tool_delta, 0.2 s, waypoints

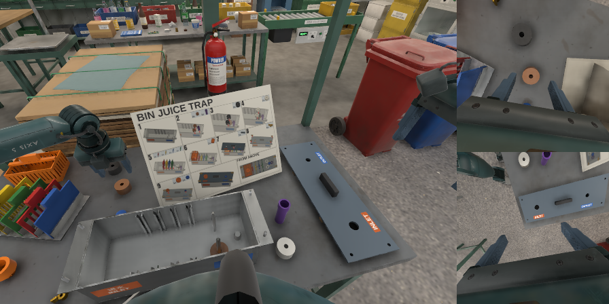R 344 256 257, 0 100 0, -22 0 98, 110. L -342 485 422, -4 99 16, 98 1 22, 66. Base. Camera 572, 0 69 72, 100 0 0

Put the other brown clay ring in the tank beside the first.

L494499521500500499500 B500500500
